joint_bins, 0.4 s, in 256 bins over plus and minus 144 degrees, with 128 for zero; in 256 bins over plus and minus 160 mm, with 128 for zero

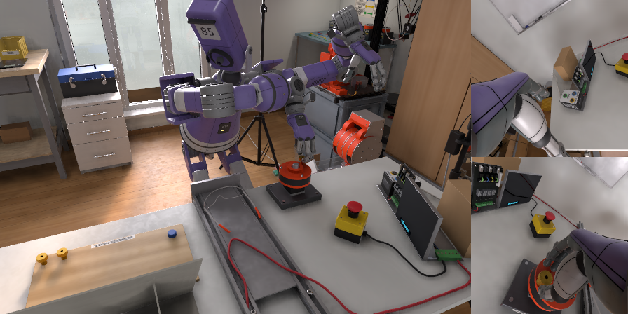R joints 141 -1 -92 108 72 -100 117, 429 123 141, 0 0 -100, 99 -16 0, 32, tips 14 23 124, 24 70 125, 7 70 125, -10 41 65. L joints 154 82 -64 119 89 -115 51, 380 372 335, 0 0 -100, -94 -34 0, 96, tips 15 12 123, 21 -106 124, 4 -106 125, -13 -107 122. Torso joints 296. Base. Camera 1212 -469 688, -79 35 -50, 41 91 -1

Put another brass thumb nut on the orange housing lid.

133 141 128 139 133 129 128 88 128 128 128 128 128 128 128 129 128 128 128 128 128 128 128 128 128 128 128 255 128 128 128 128 128 128 128 128 128 128 128 128 128 128 128 128
